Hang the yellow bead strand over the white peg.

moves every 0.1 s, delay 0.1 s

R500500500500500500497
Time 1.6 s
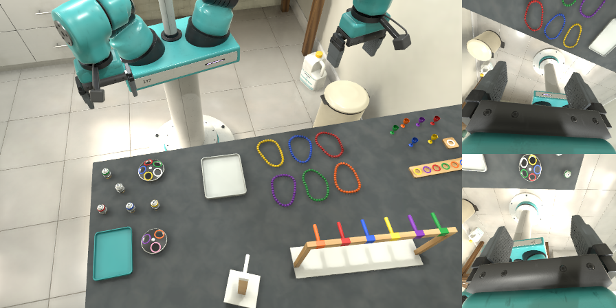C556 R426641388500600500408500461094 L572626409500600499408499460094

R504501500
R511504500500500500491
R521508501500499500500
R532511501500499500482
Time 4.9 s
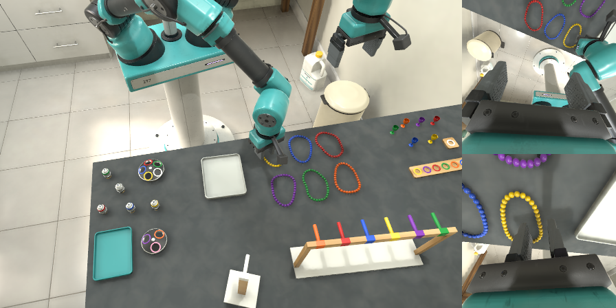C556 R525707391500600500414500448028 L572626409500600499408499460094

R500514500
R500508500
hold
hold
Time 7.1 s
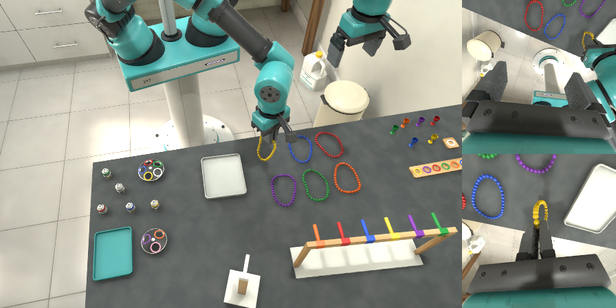C556 R526682388505599491420498440007 L572626409500600499408499460094

R490464459491491496500
R489471454491491496500
R488479450490491496500
R487485448490491496500
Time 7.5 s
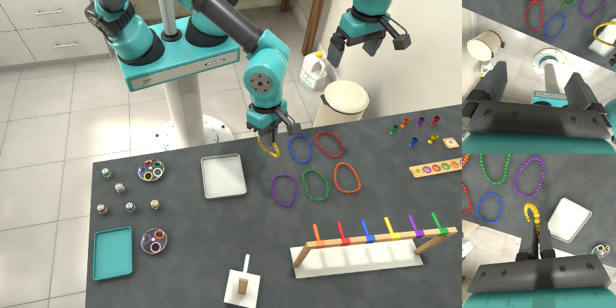C556 R523666372512597479429494430007 L572626409500600499408499460094

R487490448491490496500
R487493446490490496500
R487496445490491496500
R488499446490491496500
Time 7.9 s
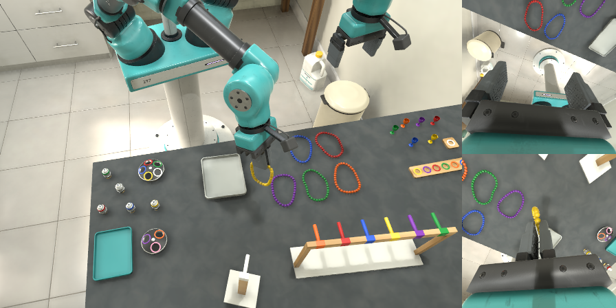C556 R517661349522592468440487421007 L572626409500600499408499460094

R488502447491491496500
R489502449491492496500
R491503455492493496500
R494502465494494497500
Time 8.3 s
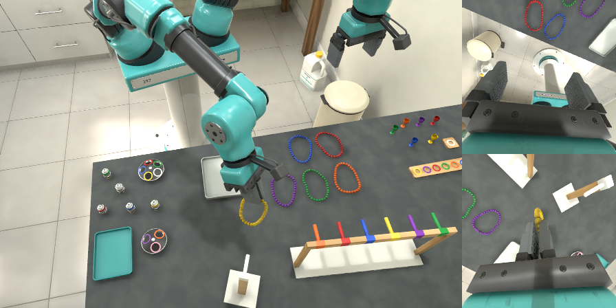C556 R512661326531586460449479416007 L572626409500600499408500460094

R495502473495495498500
R497501483497497498500
R498501491498499499500
hold
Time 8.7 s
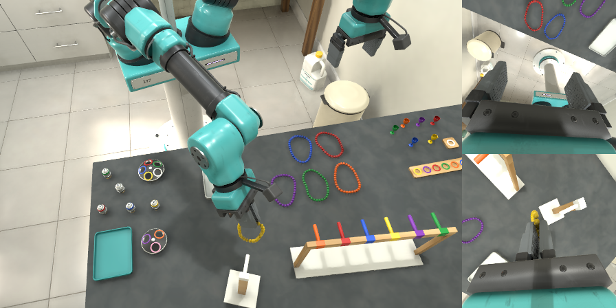C556 R509662314538582456455475414007 L572626409500600499408500460094

R501500500
hold
hold
hold
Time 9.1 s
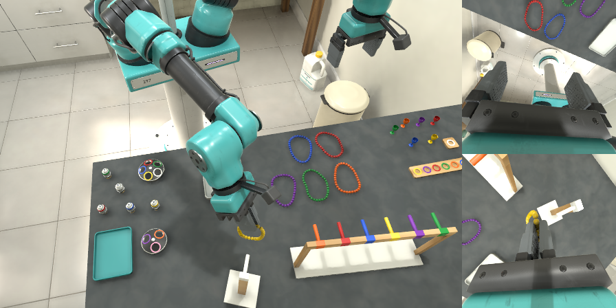C556 R509662314538581456455474415007 L572626409500600499408499460094

hold
hold
hold
hold
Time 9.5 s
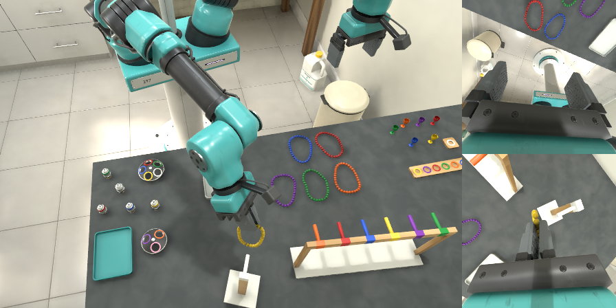C556 R509662314538581456455474415007 L572626409500600499408499460094

hold
R500501495499500499500
R500501489498501498500
R498502482496502496500
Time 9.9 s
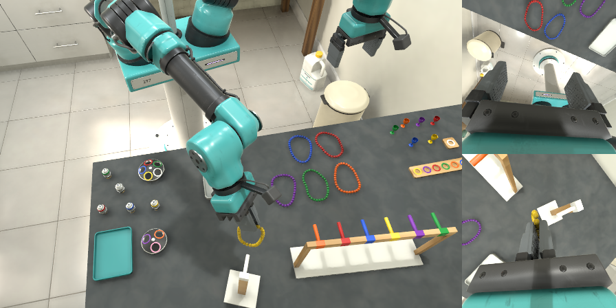C556 R509662313538581455455474415007 L572626409500600499408499460094

R497502477494502495500
R496502473493502495500
R495502473493502495500
R491503478495501496500
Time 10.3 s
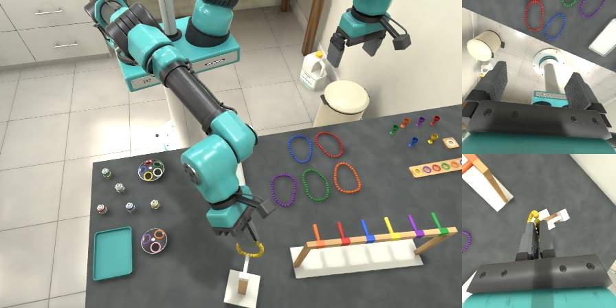C556 R508663304542575448451471418007 L572626409500600499408499460094

R488506484497501497500
R486510491
R487512497
R487511501
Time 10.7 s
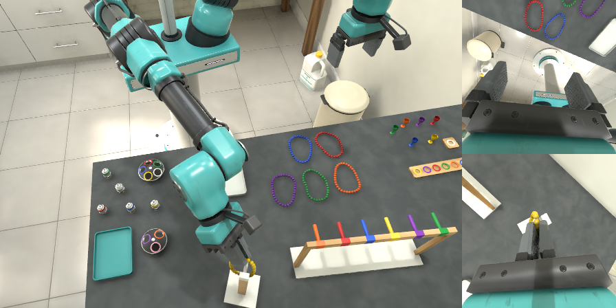C556 R504666296544570444448469420007 L572626409500600499408499460094

R488512502
R492511502
R497513502
R501511500
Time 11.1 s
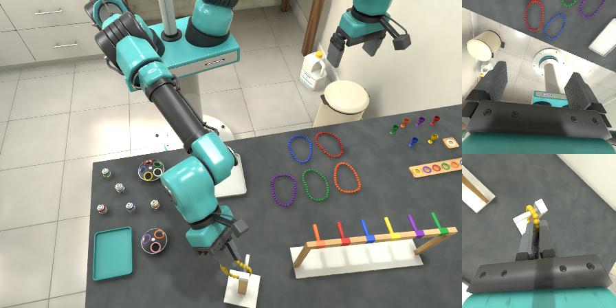C556 R499671297544570444448469420007 L572626409500600499408499460094

R504507499
R504505499
hold
hold
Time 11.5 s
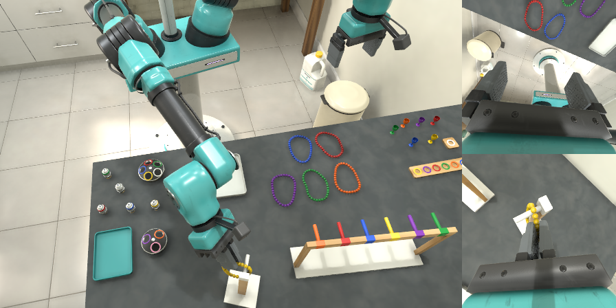C556 R500674297544570444448469420007 L572626409500600499408499460094

hold
hold
hold
R500500500500500500515
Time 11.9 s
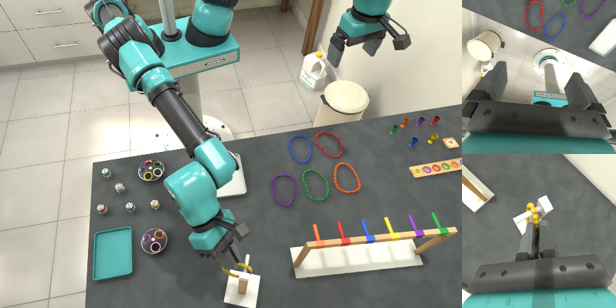C556 R500674297544570444448469420007 L572626409500600499408499460094

R500501500500500500529
R499502500
R499502501500500500531
R497500504
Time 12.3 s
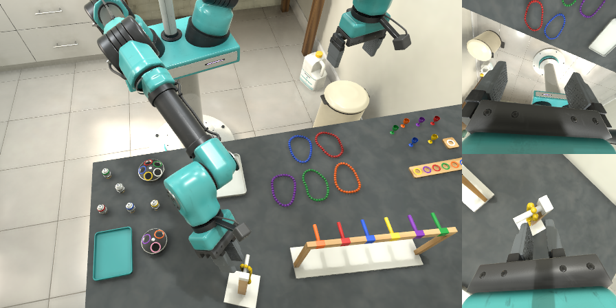C556 R500675297544570444448469420028 L572626409500600499408499460094

R495499507500500500523
R490497512501500501500
R486495517503500503500
R482491523505500504500
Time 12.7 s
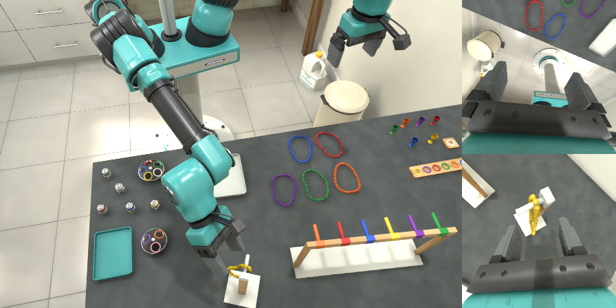C556 R497674300544571444448469420060 L572626409500600499408499460094

R480490526507500505500
R479488526508500506500
R481489525508500506500
R485492520506500505500
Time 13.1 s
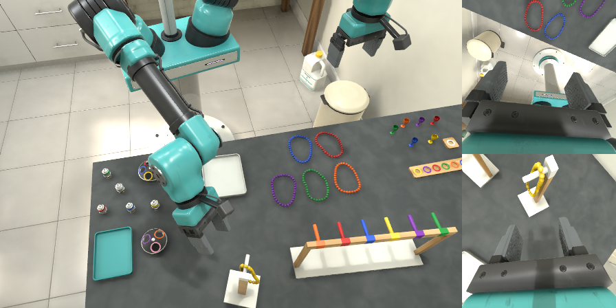C556 R489670310538578451450473418060 L572626409500600499408499460094

R488494515504499504500
R493497509503499502500
R497497505502500501500
hold
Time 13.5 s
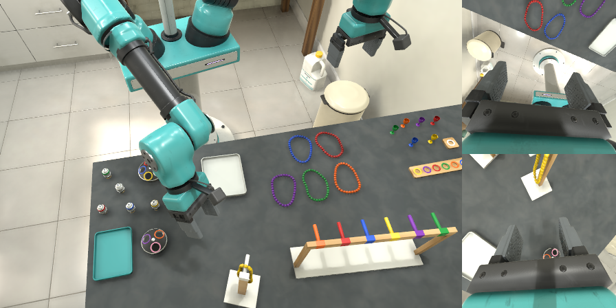C556 R484667317534583456452475416060 L572626409500600499408499460094

hold
hold
hold
hold
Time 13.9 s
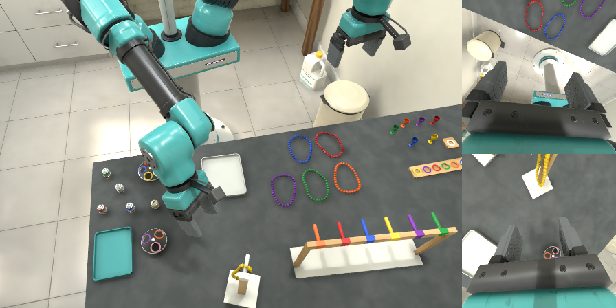C556 R484667318534584457452476416060 L572626409500600499408499460094

hold
hold
hold
hold
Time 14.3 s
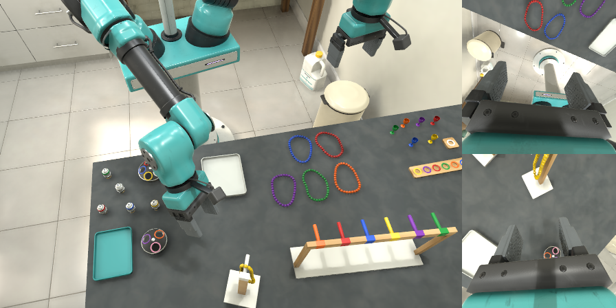C556 R484667317534584457452476416060 L572626409500600499408499460094

hold
hold
hold
hold
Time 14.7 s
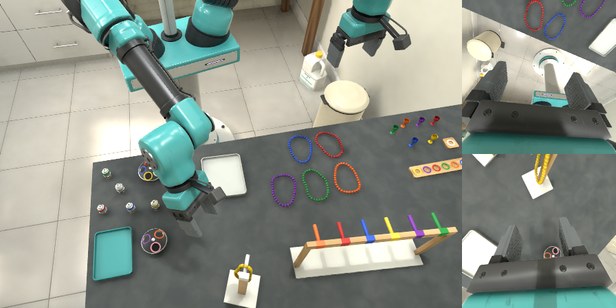C556 R484667317534584457452476416060 L572626409500600499408499460094

hold
hold
hold
hold
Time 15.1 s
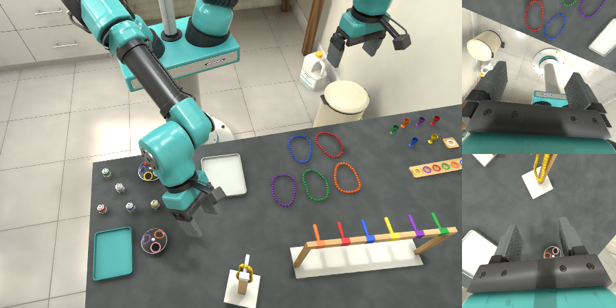C556 R484667317534584457452476416060 L572626409500600499408499460094

hold
hold
hold
hold
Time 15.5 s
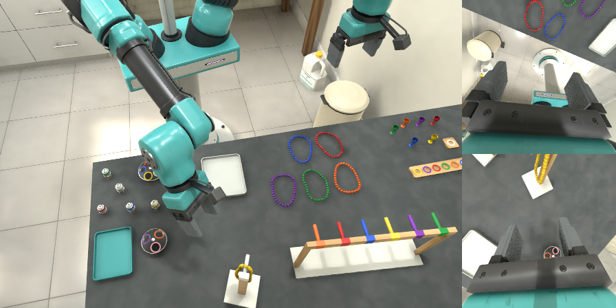C556 R484667317534584457452476416060 L572626409500600499408499460094

hold
hold
hold
hold
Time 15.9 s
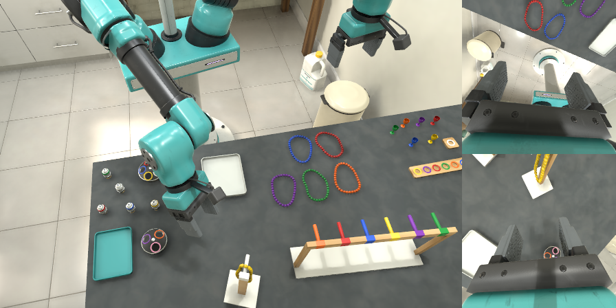C556 R484667317534584457452476416060 L572626409500600499408499460094

hold
hold
hold
hold
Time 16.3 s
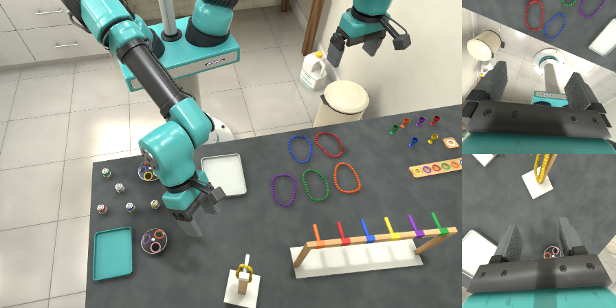C556 R484667317534584457452476416060 L572626409500600499408499460094

done
